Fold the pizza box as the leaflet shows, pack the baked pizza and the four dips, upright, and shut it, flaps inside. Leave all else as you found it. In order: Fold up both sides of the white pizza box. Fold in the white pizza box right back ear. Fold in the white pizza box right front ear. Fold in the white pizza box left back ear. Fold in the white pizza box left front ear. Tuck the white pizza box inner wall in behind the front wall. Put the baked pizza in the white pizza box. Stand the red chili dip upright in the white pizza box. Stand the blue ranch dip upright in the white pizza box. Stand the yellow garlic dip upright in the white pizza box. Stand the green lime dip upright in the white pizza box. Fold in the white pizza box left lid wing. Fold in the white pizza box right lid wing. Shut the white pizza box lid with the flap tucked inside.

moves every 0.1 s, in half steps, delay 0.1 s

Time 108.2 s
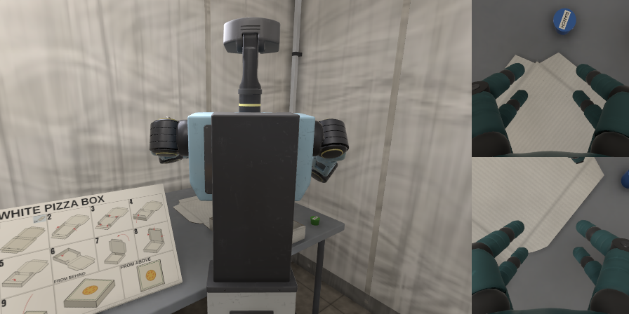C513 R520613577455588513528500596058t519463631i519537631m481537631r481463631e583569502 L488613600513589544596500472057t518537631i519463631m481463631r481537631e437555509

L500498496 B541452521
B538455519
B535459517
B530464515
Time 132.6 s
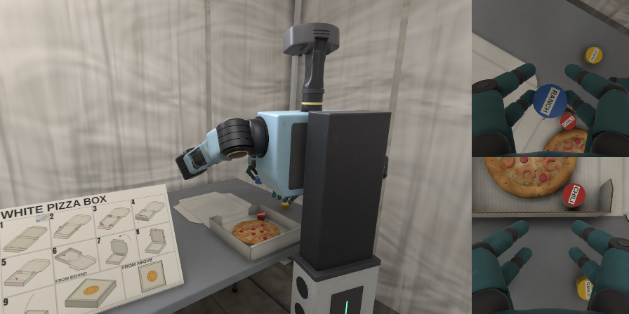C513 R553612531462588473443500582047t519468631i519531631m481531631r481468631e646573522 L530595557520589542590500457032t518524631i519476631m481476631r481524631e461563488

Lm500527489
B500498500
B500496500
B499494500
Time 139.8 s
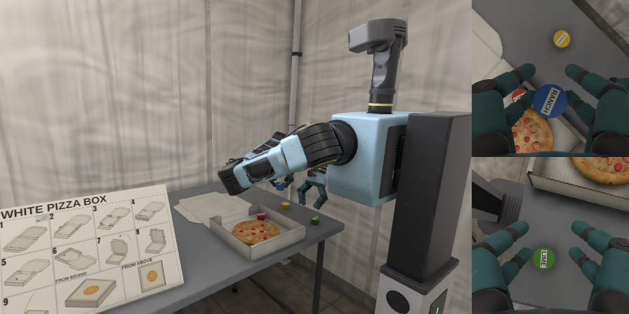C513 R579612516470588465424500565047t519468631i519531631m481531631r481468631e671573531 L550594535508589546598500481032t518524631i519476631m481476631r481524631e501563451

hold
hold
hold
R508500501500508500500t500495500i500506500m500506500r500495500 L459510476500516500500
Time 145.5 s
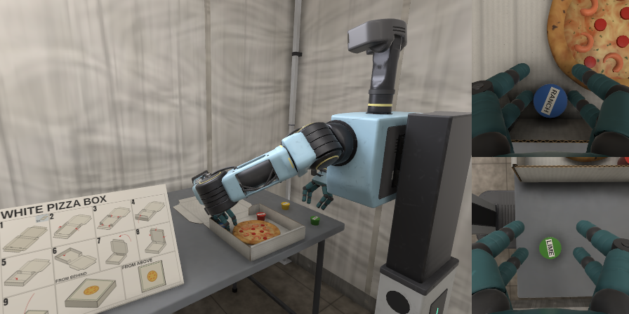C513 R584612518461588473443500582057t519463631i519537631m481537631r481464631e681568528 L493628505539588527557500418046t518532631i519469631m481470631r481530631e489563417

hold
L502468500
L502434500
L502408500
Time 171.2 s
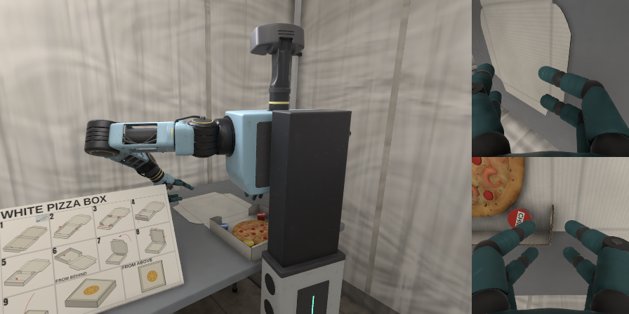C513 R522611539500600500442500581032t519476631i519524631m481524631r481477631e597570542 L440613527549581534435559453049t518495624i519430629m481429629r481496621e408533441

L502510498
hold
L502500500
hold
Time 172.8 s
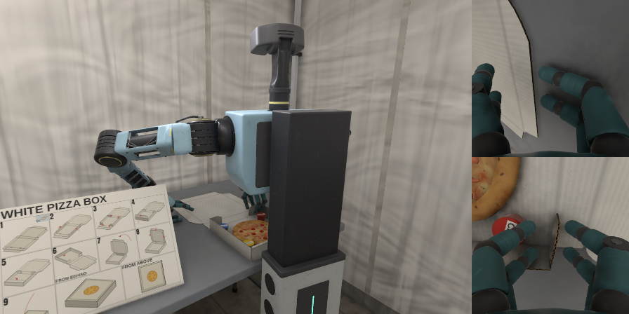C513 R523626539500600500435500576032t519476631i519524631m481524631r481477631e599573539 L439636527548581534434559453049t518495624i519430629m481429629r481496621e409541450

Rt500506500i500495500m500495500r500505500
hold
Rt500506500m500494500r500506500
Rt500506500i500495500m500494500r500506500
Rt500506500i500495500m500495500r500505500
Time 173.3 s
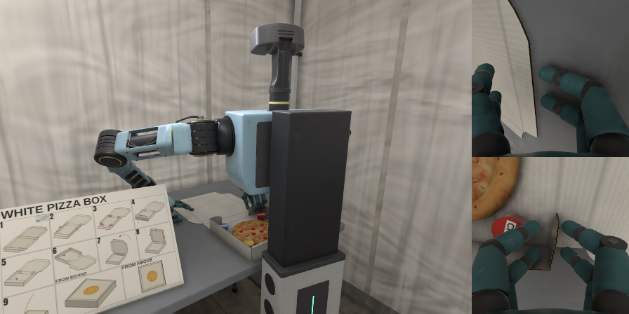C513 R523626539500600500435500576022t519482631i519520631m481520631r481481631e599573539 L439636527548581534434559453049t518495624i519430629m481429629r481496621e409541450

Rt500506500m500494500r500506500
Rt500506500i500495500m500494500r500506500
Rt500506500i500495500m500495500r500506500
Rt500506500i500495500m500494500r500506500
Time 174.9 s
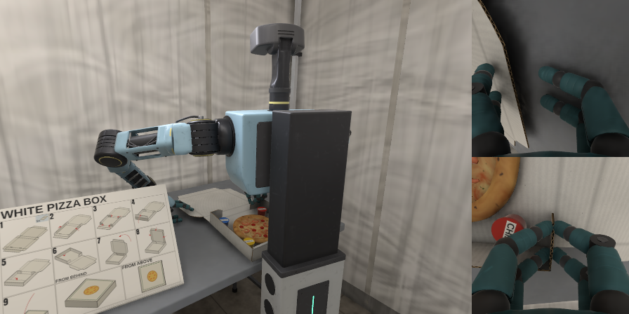C513 R524618538493599510436488576000t519497630i519509630m481507630r481494631e603572540 L439636527548581534434559453049t518495624i519430629m481429629r481496621e409541450

hold
hold
L519498510
L536496523
R502500500 L549496531
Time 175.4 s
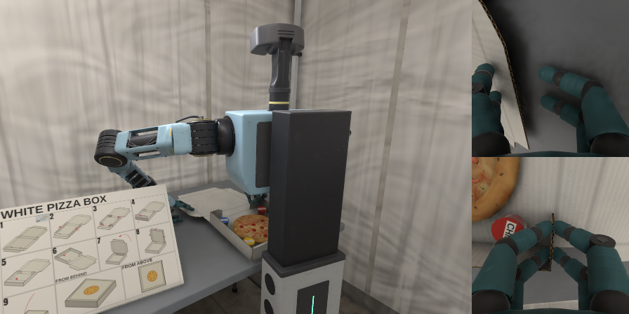C513 R524618538493599510436488576000t519497630i519509630m481507630r481494630e603572540 L440636528548581534434559453049t518495624i519430629m481429629r481496621e409541451

R502504500498500498500 L549496531
R500516502494500497500 L534494521500500502500
R498528504489500493500 L519492510498500502500
R497538506485500491500 L508490501498502504500
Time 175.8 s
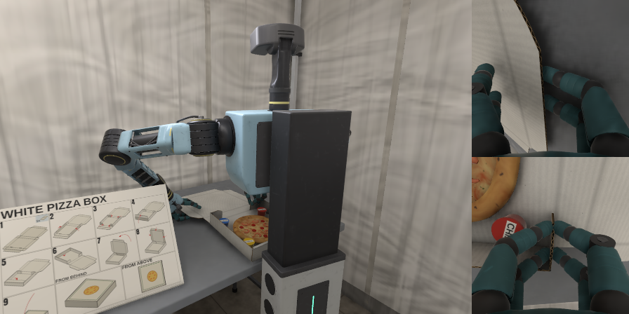C513 R523620538494600508436490576000t519497630i519509630m481507630r481494630e603572540 L447635533547581533434558453049t518495624i519430629m481429629r481496621e410541456

R496540504485500489500t500521486 L504490500496500504500
R498530502 Lr500499500
L502494500
Lt501499500
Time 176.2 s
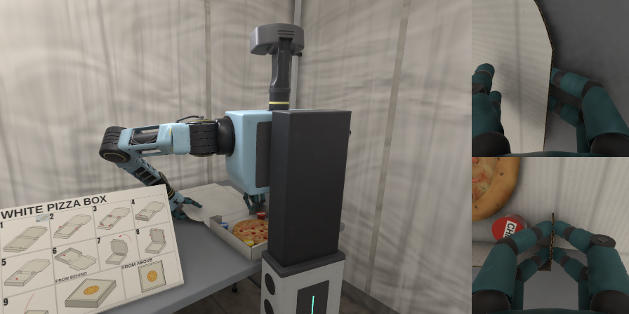C513 R523626539500600500436499576000t519497630i519509630m481507631r481494630e600573539 L447634533546583532432556452050t518496624i519430629m481429629r481495621e410540457

R502500498 Lt501498499
Lt501497499
Lt500496498
R502500498t500511494i500481490m500481489r500519489 Lt500496497
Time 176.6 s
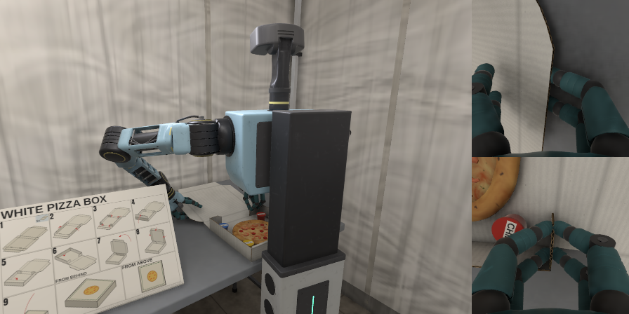C513 R523626539500600500435500576000t519497630i519509630m481507631r481494630e599574539 L447634533546583532432556452050t519495625i519430629m481429629r481495622e410539457

Rt500500501i500500501m500501500r500501500 Lt499496497
Rt500498500i500502500m500502500r500498500 Lt499497497
Rt500496500i500504500m500504500r500496500 Lt498499498
Rt500488499i500510499m500510499r500489499 Lt498501500
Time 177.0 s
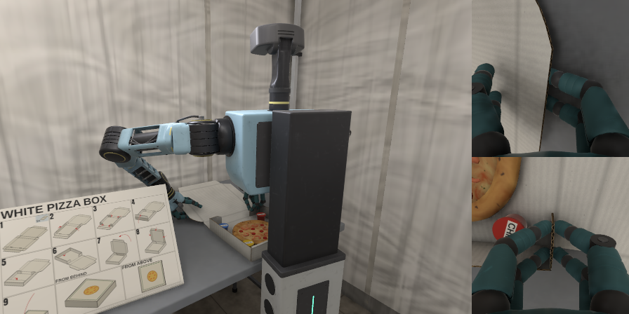C513 R523626539500600500435500576001t519495631i519511631m481509631r481492631e600574539 L447634533546583532432556452047t518493623i519430629m481429629r481495622e410539457

Rt500483500i500515500m500514500r500486500 Lt499503502
Rt500487500i500510500m500510500r500489500 Lt500504503
Ri500503500 Lt502504503
Rt500499500m500501500 Lt503502502
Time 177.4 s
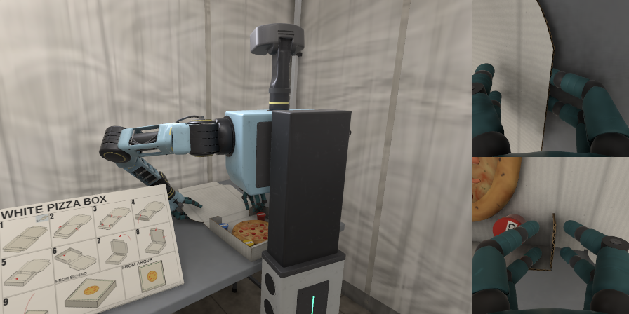C513 R523626539500600500435500576028t519479630i519523631m481521631r481480631e599574539 L447634533546583532432556452051t517497625i519430629m481429629r481495622e410539457

Rt500500501i500498500 Lt503499500
R502484500 L502498498502500502500t503494497
R502456500 L502498498504500504500t501491494
R502432500 L502498496515500511500t499489493
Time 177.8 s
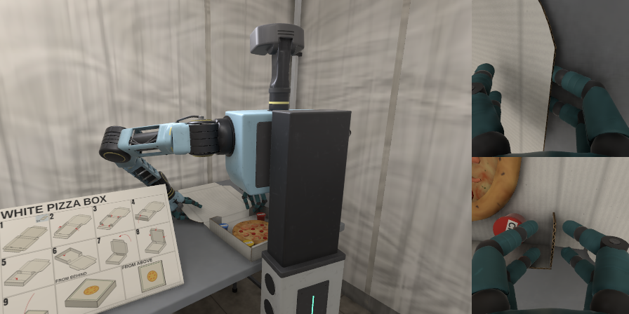C513 R523625539500600500435500576026t519479631i519521631m481521631r481479631e599574539 L447634533545583533432556452051t521497626i519430629m481429629r481495622e410539457

R502418498e490474521 L502498496530500523500t497491493e493496475
R502430498 L504494496535500525500t497495495
R502454498 L506492497526502518500t497501499
Lt498508504
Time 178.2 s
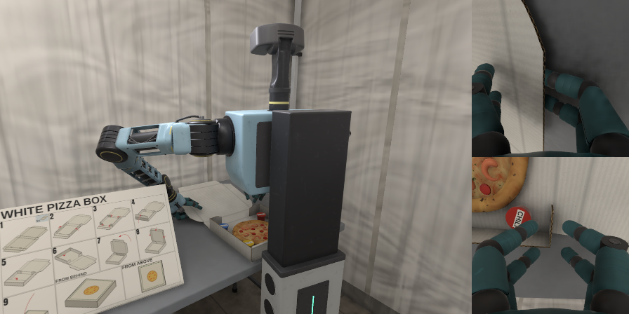C513 R523613539499600501435499576026t519479631i519521631m481521631r481479631e599570542 L447634533536582545426554460043t518489619i519430629m481429629r481495622e410538454

Lt499511507
Lt501512507
Lt502506504
Rt500508499i500510500m500510500r500508500 Lt502498500r500499499
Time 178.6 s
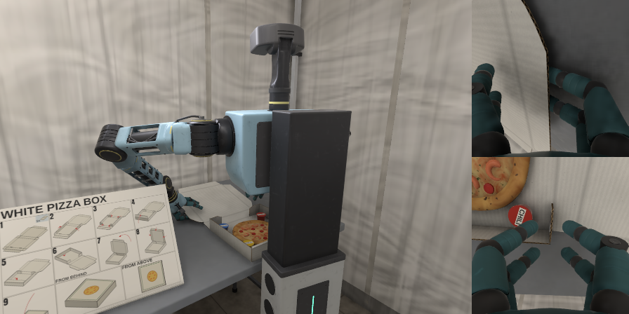C513 R523612539500600500435500576026t519479631i519521631m481521631r481479631e598569543 L447634533535581547425554463055t517500626i519430629m481429629r481496622e409538453

Rt500519496i500515502m500515502r500514496 Lt502493497r500499498
Rt500519495i500515502m500515502r500514495 Lt501491496
Rt500518494i500515501m500515501r500514495 Lt500496498r500498498
Rt500511496i500516500m500516500r500513494 Lt499500500
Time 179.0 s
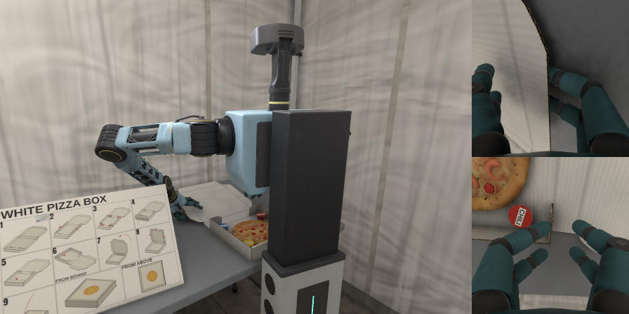C513 R523612539500600500435500576022t519496628i519534633m481534633r481491628e598569543 L447634533535581547425554463048t519494624i519430629m481429629r481496622e409538453

Rt500507497i500515499m500516499r500512495 Lr500497498
Ri500512499m500513499 Lr500496498
Ri500509499m500510499 Lt500501500
Ri500507500m500507500 Lr500496499
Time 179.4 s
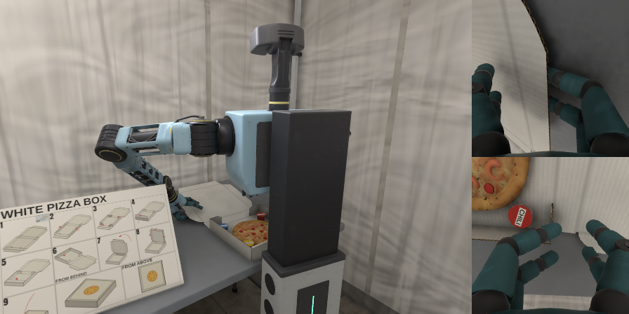C513 R523612539500600500435500576029t519505624i519550632m481550632r481503623e598569543 L447634533535581547425554463049t518495624i519430629m481429629r481495621e409538453

Ri500506500m500506500 Lr500498500
Ri500505500m500506500r500501499 Lr500499500
Ri500505499m500506499 Lr500501500
Ri500505499m500506499 Lr500502500
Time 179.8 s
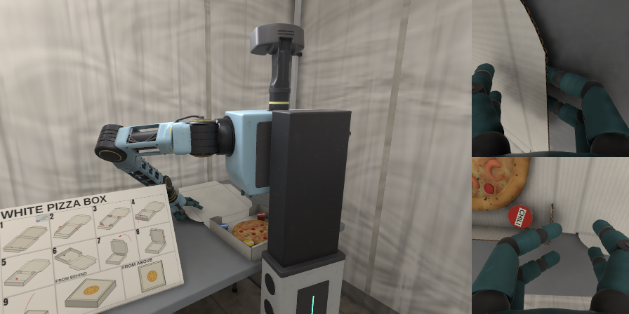C513 R523612539500600500435500576035t519505624i519556632m481558632r481504622e598569543 L447634533535581547425554463050t518495624i519430629m481429629r481494622e409538453

Ri500505499m500506499 Lr500502500
Ri500504500m500505499 Lr500502499
R502506516499484506500i500504500m500505499
R500520544498458518500i500504500m500505499 Lr500499498
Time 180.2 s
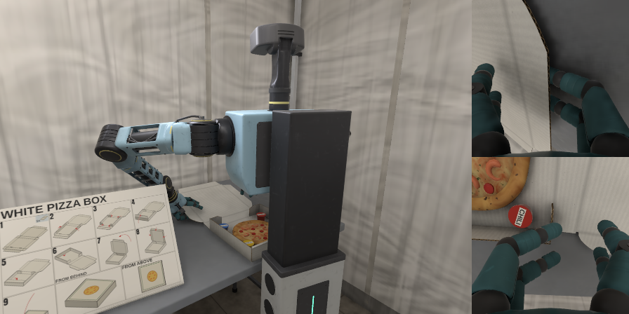C513 R523612539499600500435499576041t519505624i519562631m481564631r481505621e598569543 L447634533535581547425554463050t518495624i519430629m481429629r481497622e409538453

R501530570499432528500i500505499m500505499 Lr500497498
R502530584500418536500i500505499m500505499 Lr500495498
R501522590504414540500i500506498m500503499 Lr500496499
R501512590508414541500 Lr500497500
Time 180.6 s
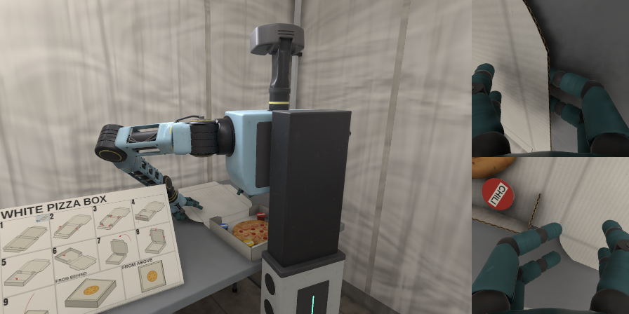C513 R522616550485599495413489548046t519505624i519567630m481570630r481505621e605567542 L447634533535581547425554463050t518495624i519430629m481429629r481496621e409538453

R499506591514416543500 Lr500497500
R501502594521416546500
R501500596525416548500 Lr500497499
R499500597529418549500 Lr500497498
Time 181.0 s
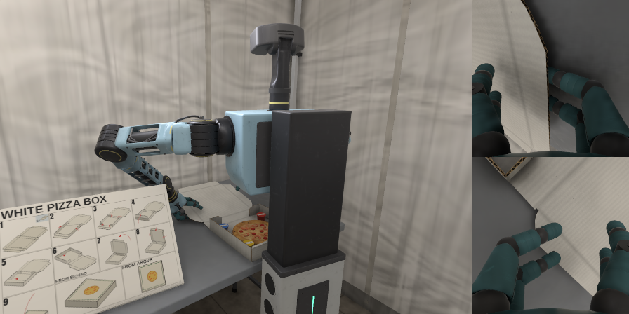C513 R521618565465593490406465501049t519505624i519570629m481571629r481505621e611564542 L447634533535581547425554463050t518495624i519430629m481429629r481495623e409538453

R499506591529424547500 Lr500498498
R500514580526432544500 Lr500500499
R500532564524444536500 Lr500502499
R500554544517462526500 Lr500503500
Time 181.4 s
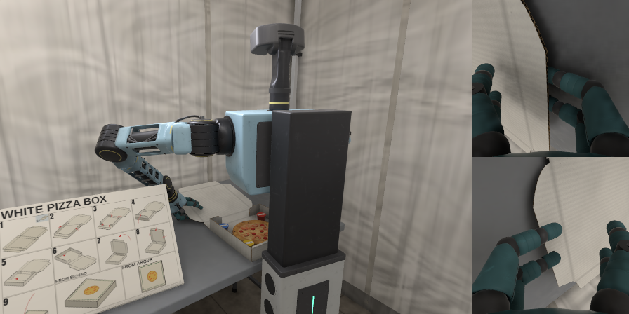C513 R520619579448584483427446458049t519505624i519571629m481571629r481505621e610565542 L447634533535581547425554463050t518495624i519430629m481429629r481495622e409538453

R501574528512476517500
R500586516509486511500 Lr500500499
R501576508507492505500 L502498498r500497498
R502550502 Lr500495497
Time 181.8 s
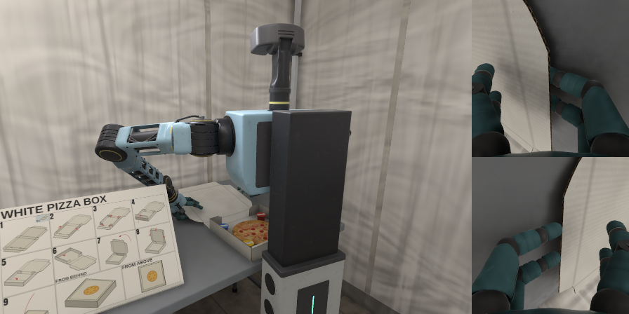C513 R520631585442579480441442444049t519505624i519571629m481571629r481505621e604569541 L447634533535581547425554463050t518495624i519430629m481429629r481498622e409538453

Lr500495497
Lr500495497
Lr500495498
hold
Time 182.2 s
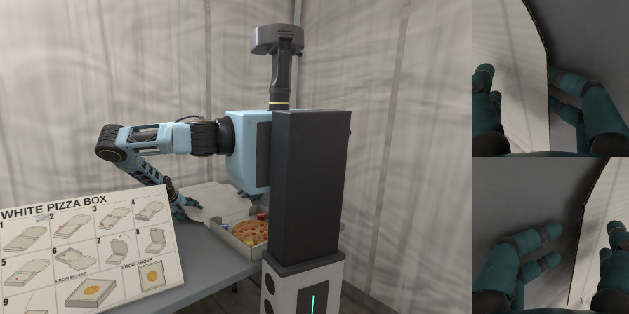C513 R520635585442579481441443443049t519505624i519571629m481571629r481505621e602572540 L447634533535581547425554463050t518495624i519430629m481429629r481495621e409538453

Lr500497500
Lr500499500
R498498496 Lr500501501
R487498489 Lr500502500
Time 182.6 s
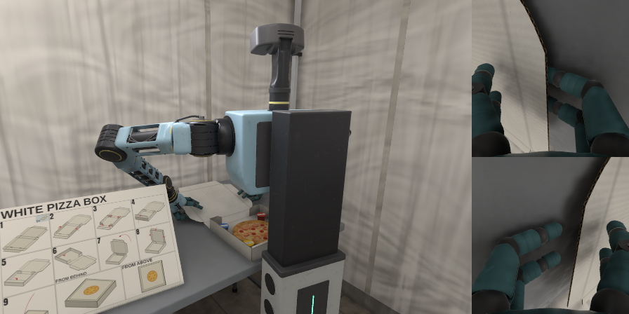C513 R520635585442579481441443443049t519505624i519571629m481571629r481505621e602572540 L447634533535581547425554463050t518495624i519430629m481429629r481494622e409538453

R474496480 Lr500503500
R463496471 Lr500503500
R461496470e488500503 Lr500502499
R472496477 Lr500500498
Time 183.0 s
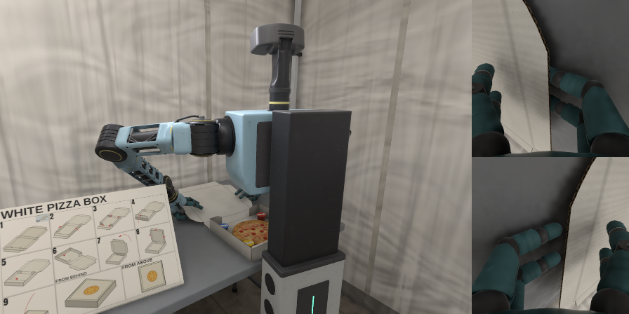C513 R516635582442579481441443443049t519505624i519571629m481571629r481505621e601572540 L447634533535581547425554463050t518495624i519430629m481429629r481498623e409538453

Lr500497497
Lr500495498
Rr500501500 Lr500496500
hold
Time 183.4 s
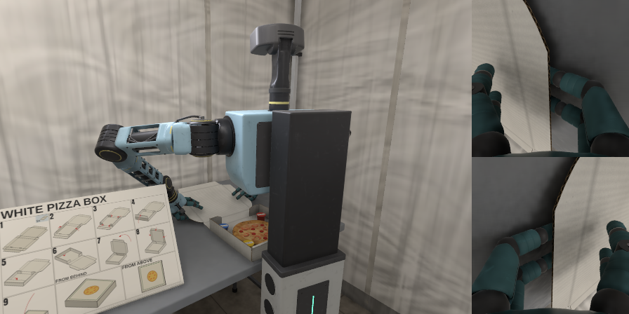C513 R513635580442579481441443443049t519505624i519571629m481571629r481504622e600572540 L447634533535581547425554463050t518495624i519430629m481429629r481497621e409538453

Lr500497500
R502498498501500492500 L504498498494498503500r500497499e501498506
R502498498506504477500 L504500500483498508500r500496499e504496524
R500496496509506465500 L506500499471496515500r500497498e508498535
